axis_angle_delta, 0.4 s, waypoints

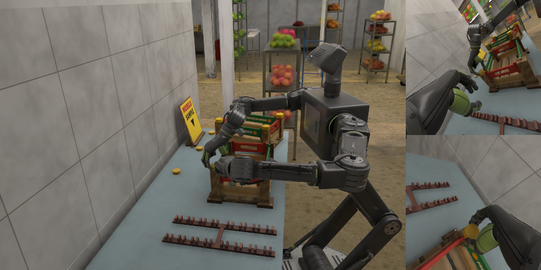R 535 62 169, 2 3 -100, 98 20 3, 32, tips 14 22 124, 23 68 125, 6 71 125, -10 43 56, -22 42 51. L 503 295 237, 7 -40 -91, -17 90 -41, 26, tips 15 -26 125, 24 -67 125, 6 -67 125, -10 -40 66, -21 -39 59. Base. Camera 618 1231 804, -3 -92 -39, -100 7 -7

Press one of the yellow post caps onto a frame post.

right position: 0.0 0.0 0.5; rotation: -0.44 0.54 -0.72 0.1; gripper: 1.8; thumb: 0.6 4.4 -2.0; index: -0.3 -2.4 -0.8; middle: -0.1 -2.4 -1.0; ring: 0.0 0.0 0.0; little: 0.0 0.0 0.0
left position: 0.0 0.0 0.0; gripper: 2.6; thumb: 0.0 0.0 0.0; index: 0.0 0.0 0.0; middle: 0.0 0.0 0.0; ring: 0.0 0.0 0.0; little: 0.0 -0.1 -0.1
base: 0.0 0.0 0.0
